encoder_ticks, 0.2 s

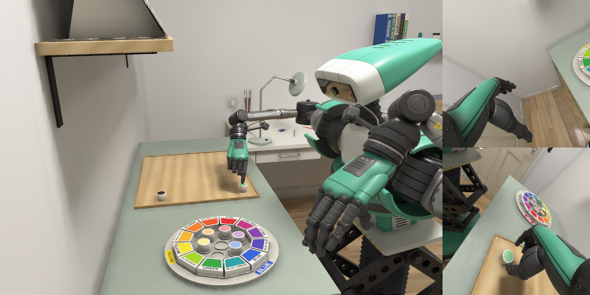R joints 120 101 -106 124 120 -74 -61, 361 -306 63, 0 0 -100, 17 99 0, 28, tips 15 17 124, 15 76 126, 6 43 74, -10 40 66, -21 39 60. L joints 123 106 -65 135 92 -100 43, 336 386 256, 0 0 -100, -96 -29 0, 96, tips 15 12 123, 21 -106 124, 4 -106 125, -13 -107 122, -28 -104 102. Torso joints 184. Base. Camera 586 853 570, -12 -94 -32, -99 14 -2
3410,3195,842,3454,3413,1211,1356,28,15,17,124,15,76,126,6,43,74,-10,40,66,-21,39,60,3449,3254,1311,3581,3096,907,2532,96,15,12,123,21,-106,124,4,-106,125,-13,-107,122,-28,-104,102,184,0,0,2048

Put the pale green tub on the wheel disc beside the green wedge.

3404,3195,837,3455,3409,1219,1350,27,15,17,124,15,76,126,6,43,74,-10,40,66,-21,39,60,3449,3254,1311,3581,3096,908,2532,96,15,12,123,21,-106,124,4,-106,125,-13,-107,122,-28,-104,102,184,0,0,2048
